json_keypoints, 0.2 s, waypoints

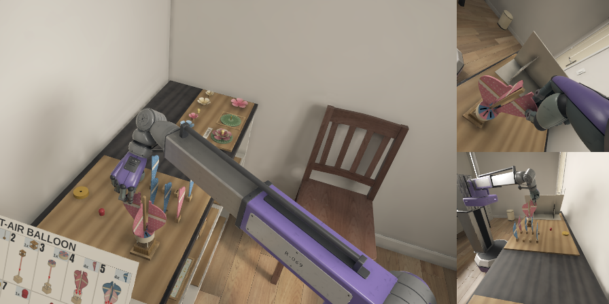R 727 -183 234, 16 3 -99, -7 100 2, 0, tips 15 40 121, 24 54 121, 7 54 122, -8 28 65, -17 31 56. Base. Camera 320 446 1026, 17 -76 -63, -94 -32 13
{"arm": {"points": [707.7, -185.8, 352.6, 727.7, -192.6, 234.1, 726.4, -172.6, 234.4], "thumb": [15.4, 40.2, 121.4], "index": [23.5, 54.0, 120.9], "middle": [6.5, 53.7, 122.4], "ring": [-7.8, 27.7, 64.6], "little": [-16.6, 31.3, 56.0]}, "base": [0.0, 0.0, 0.000]}

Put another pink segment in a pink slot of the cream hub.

{"arm": {"points": [707.4, -186.1, 348.7, 727.3, -193.0, 230.1, 726.0, -173.1, 230.4], "thumb": [16.3, 51.1, 116.9], "index": [22.6, 49.3, 120.2], "middle": [5.5, 49.0, 120.5], "ring": [-8.0, 27.7, 64.4], "little": [-16.3, 31.4, 56.6]}, "base": [-0.1, 0.0, 0.000]}
